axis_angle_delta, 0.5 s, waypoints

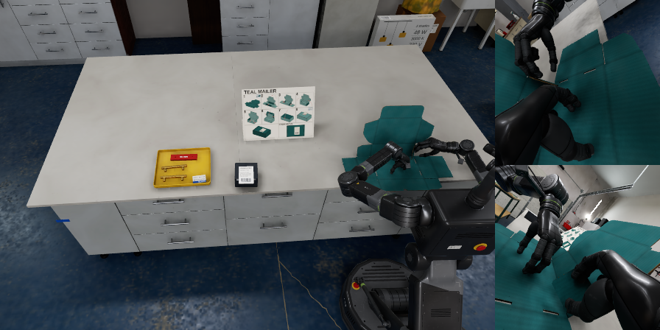R 568 -122 65, 19 62 -76, 22 73 65, 34, tips 15 22 124, 24 72 125, 6 71 125, -10 41 66, -21 39 59. L 489 5 17, 1 0 -100, -41 91 0, 66, tips 15 -6 125, 24 -88 126, 6 -86 125, -10 -40 66, -22 -39 59. Base. Camera -690 865 1466, 65 -2 -76, -3 -100 0

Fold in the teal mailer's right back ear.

right position: 0.6 -5.7 0.4; rotation: 0.49 -0.20 0.85 2.5; gripper: 3.5; thumb: 0.0 -0.1 0.0; index: 0.0 0.0 0.0; middle: 0.0 0.1 0.0; ring: 0.0 0.0 0.0; little: 0.1 0.0 0.0
left position: -0.2 0.3 -1.6; rotation: 0.17 0.97 -0.16 0.5; gripper: 5.2; thumb: 0.1 -1.4 0.0; index: -0.1 0.5 0.0; middle: 0.0 0.6 0.0; ring: 0.0 0.0 -0.3; little: 0.1 0.0 -0.2
base: 0.0 0.0 0.0
